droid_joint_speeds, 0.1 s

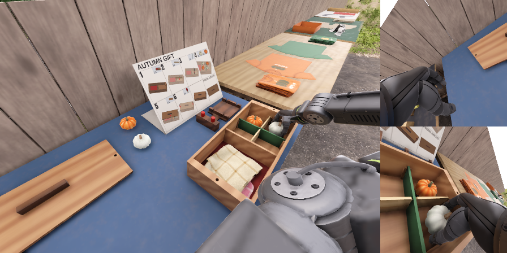R joints 51 133 -88 117 65 -23 53, 231 -620 54, 3 -2 -100, 75 -66 3, 64, tips 13 3 105, 20 81 107, 5 79 106, -9 36 47, -18 35 43. L joints 87 127 -65 138 86 -74 38, 281 457 192, 0 0 -100, -92 -40 0, 44, tips 13 -11 105, 17 -67 105, 3 -68 105, -11 -68 102, -24 -70 92. Torso joints 611. Base. Head -40 43. Camera 113 -54 487, 56 -47 -68, -64 -76 0

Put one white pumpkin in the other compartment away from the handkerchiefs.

[0.04, -0.03, -0.07, -0.02, -0.09, 0.01, 0.05, 0.39, 0.000, 0.000, 0.000, 0.000, 0.000, 0.000, 0.000, 0.000, 0.000, 0.000, 0.000, 0.000, 0.000, 0.000, 0.000, 0.00, 0.00, 0.00, 0.00, 0.00, 0.00, 0.00, 0.45, 0.000, 0.000, 0.000, 0.000, 0.000, 0.000, 0.000, 0.000, 0.000, 0.000, 0.000, 0.000, 0.000, 0.000, 0.000, 0.000, 0.000, 0.000, 0.00, 0.00, 0.00]
